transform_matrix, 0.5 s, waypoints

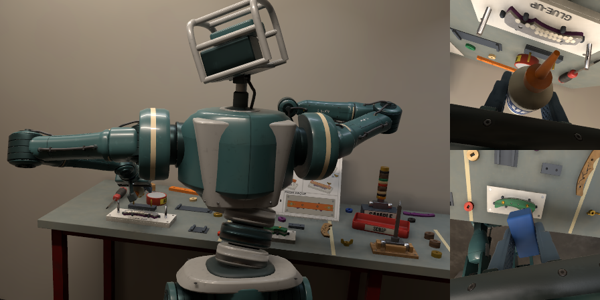R 292 -210 1027, 1 0 -100, 1 -100 0, 30. L 447 236 919, 73 -29 -62, 32 95 -7, 40. Base. Camera -1063 243 1388, 96 -18 -21, -18 -98 5
right matrix: 1.000 0.007 0.012 0.292 0.007 -1.000 0.001 -0.210 0.012 -0.001 -1.000 1.027; gripper: 0.030
left matrix: -0.607 0.316 0.730 0.447 0.143 0.946 -0.290 0.236 -0.782 -0.071 -0.619 0.919; gripper: 0.040
base: 0.000 0.000 0.000

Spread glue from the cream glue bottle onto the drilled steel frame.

right matrix: 1.000 0.008 0.012 0.292 0.008 -1.000 0.001 -0.210 0.012 -0.001 -1.000 1.027; gripper: 0.021
left matrix: -0.581 0.355 0.733 0.447 0.208 0.935 -0.288 0.241 -0.787 -0.015 -0.617 0.918; gripper: 0.037
